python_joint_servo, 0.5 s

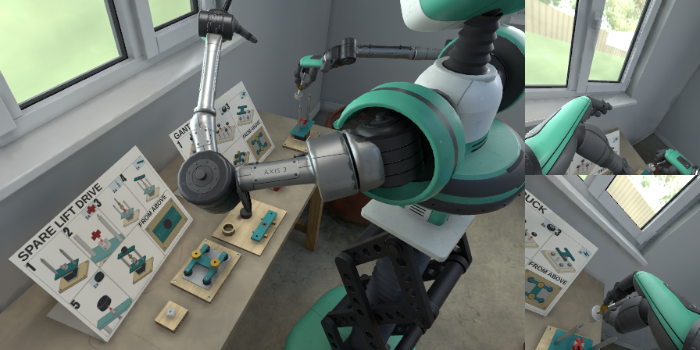R joints 56 64 -62 108 36 -48 45, 571 -260 282, 31 -3 -95, 94 16 30, 5, tips 15 34 124, 24 55 126, 6 53 126, -10 42 58, -22 41 52. L joints 66 47 -41 107 -108 53 -110, 546 65 549, 13 -83 -54, -99 -6 -15, 96, tips 15 12 123, 21 -106 124, 4 -106 125, -13 -107 122, -28 -104 102. Torso joints 394. Base. Camera -156 672 844, 54 -54 -65, -71 -71 0
right.servo_j([0.971, 1.125, -1.089, 1.884, 0.621, -0.836, 0.790])
right.gripper.move(0.005)
right.move_thumb(0.015, 0.034, 0.124)
right.move_index(0.024, 0.055, 0.126)
right.move_middle(0.006, 0.053, 0.126)
right.move_ring(-0.010, 0.042, 0.058)
right.move_little(-0.022, 0.041, 0.052)
left.servo_j([1.148, 0.822, -0.711, 1.866, -1.892, 0.931, -1.920])
left.gripper.move(0.096)
left.move_thumb(0.015, 0.012, 0.123)
left.move_index(0.021, -0.106, 0.124)
left.move_middle(0.004, -0.106, 0.125)
left.move_ring(-0.013, -0.107, 0.122)
left.move_little(-0.028, -0.104, 0.102)
torso.move(0.394)
base.move(0.000, 0.000, 0.000)

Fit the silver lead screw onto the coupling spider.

right.servo_j([0.996, 1.013, -1.165, 1.577, 0.846, -0.843, 0.600])
right.gripper.move(0.000)
right.move_thumb(0.016, 0.042, 0.122)
right.move_index(0.023, 0.050, 0.124)
right.move_middle(0.006, 0.049, 0.124)
right.move_ring(-0.010, 0.041, 0.059)
left.servo_j([1.144, 0.824, -0.712, 1.870, -1.894, 0.928, -1.918])
torso.move(0.396)
